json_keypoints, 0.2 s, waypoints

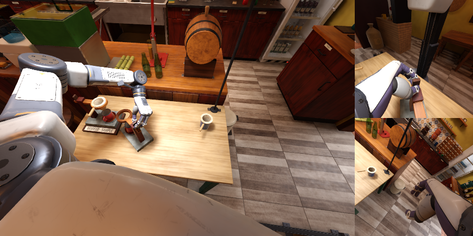R 530 -341 1309, 0 0 -100, 91 43 0, 46, tips 15 16 124, 24 77 125, 7 77 125, -10 40 66, -22 40 59. L 353 350 1014, -63 18 -76, 29 96 -1, 4, tips 15 -35 124, 24 -54 125, 6 -54 125, -10 -43 56, -22 -42 51. Base. Camera 116 29 1559, 53 23 -82, 40 -92 0
{"right": {"points": [530.2, -340.4, 1428.7, 499.9, -354.7, 1308.7, 560.0, -326.4, 1308.6], "thumb": [15.3, 15.8, 124.3], "index": [23.9, 77.0, 125.3], "middle": [6.6, 77.4, 125.0], "ring": [-10.1, 39.9, 66.0], "little": [-21.6, 39.5, 59.0]}, "left": {"points": [428.3, 328.3, 1104.9, 356.3, 361.7, 1014.0, 349.4, 338.5, 1014.2], "thumb": [15.4, -34.9, 123.9], "index": [23.8, -53.9, 125.5], "middle": [6.4, -54.3, 125.2], "ring": [-10.0, -43.0, 55.9], "little": [-21.8, -41.8, 50.8]}, "base": [0.0, 0.0, 0.000]}

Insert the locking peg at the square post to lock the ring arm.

{"right": {"points": [530.3, -340.3, 1428.9, 500.0, -354.6, 1309.0, 560.1, -326.3, 1308.8], "thumb": [15.4, 15.9, 124.3], "index": [23.9, 76.9, 125.3], "middle": [6.5, 77.7, 125.0], "ring": [-10.1, 40.5, 65.2], "little": [-21.1, 39.5, 59.1]}, "left": {"points": [427.8, 328.0, 1099.6, 355.3, 359.5, 1008.7, 349.5, 340.3, 1008.9], "thumb": [15.7, -48.4, 119.6], "index": [22.3, -47.1, 123.0], "middle": [5.8, -47.9, 122.2], "ring": [-10.1, -43.2, 55.7], "little": [-21.4, -41.8, 50.8]}}
